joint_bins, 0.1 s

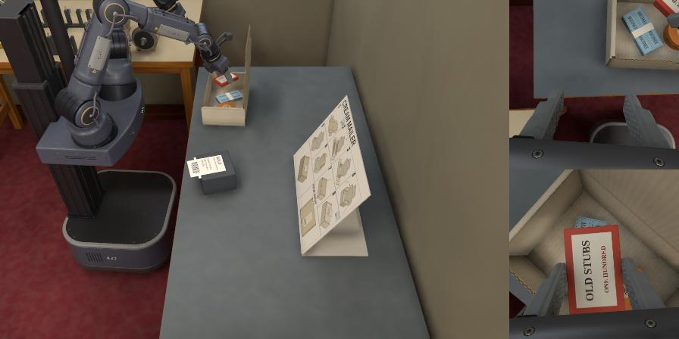R joints -55 47 -31 86 19 39 -28, 509 107 911, 28 30 -91, 73 -69 -1, 54. L joints -66 -28 -41 127 -52 63 37, 354 256 993, 47 -3 -88, -5 -100 1, 60. Torso joints 428. Base. Camera 708 -1362 1873, -4 71 -70, 100 6 0

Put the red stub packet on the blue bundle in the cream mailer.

125 134 127 124 128 127 135 119 128 128 128 128 128 128 128 138 128 128 128 128
